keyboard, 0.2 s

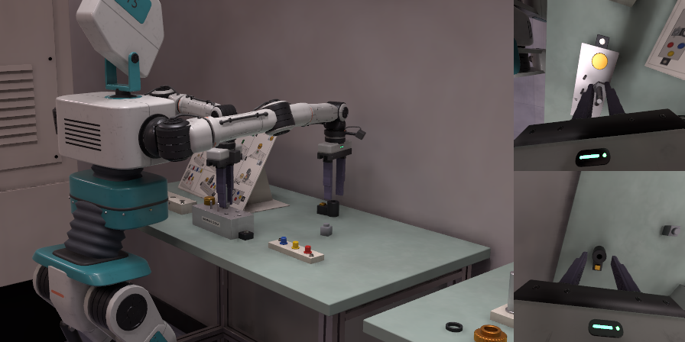R 242 569 2208, 0 100 -1, -61 0 -79, 58. L -94 562 2082, 0 100 0, 48 0 88, 26. Base. Camera 1462, 0 22 98, 100 0 0

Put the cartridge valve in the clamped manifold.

L> z11
